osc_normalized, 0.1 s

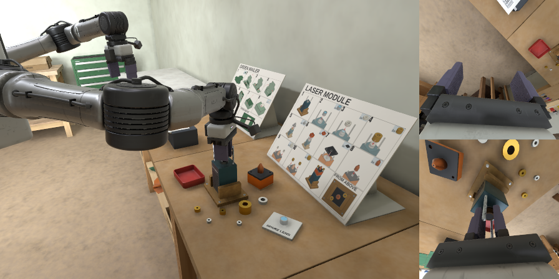R 432 -531 134, 0 0 -100, -97 -26 0, 19. L 441 -80 330, 0 0 -100, 0 -100 0, 94. Base. Camera -128 -963 495, 69 60 -40, 63 -77 -6

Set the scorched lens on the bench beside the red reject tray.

[0.011, 0.022, 0.105, 0.000, 0.001, 0.029, 0.73, 0.000, 0.000, 0.000, 0.000, 0.000, 0.000, -1.00, 0.000, 0.000, 0.000]
